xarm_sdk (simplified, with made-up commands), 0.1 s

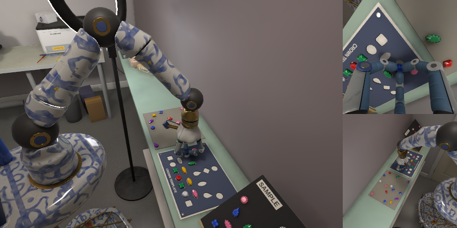R 465 -217 861, -1 0 -100, 100 -8 -1, 13, tips 0 -15 132, 12 7 132, -12 7 132. Base. Camera 43 -568 1467, 55 58 -60, 73 -68 1
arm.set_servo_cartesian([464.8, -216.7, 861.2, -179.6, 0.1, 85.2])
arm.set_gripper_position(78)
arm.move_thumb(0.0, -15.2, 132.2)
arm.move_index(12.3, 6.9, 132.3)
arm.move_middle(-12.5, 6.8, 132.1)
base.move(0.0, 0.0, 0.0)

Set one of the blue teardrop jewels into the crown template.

arm.set_servo_cartesian([464.8, -216.7, 852.0, -179.6, 0.2, 85.2])
arm.set_gripper_position(0)
arm.move_thumb(0.0, -12.1, 130.2)
arm.move_index(9.2, 4.1, 130.2)
arm.move_middle(-9.4, 4.1, 129.9)
base.move(0.1, 0.0, 0.0)
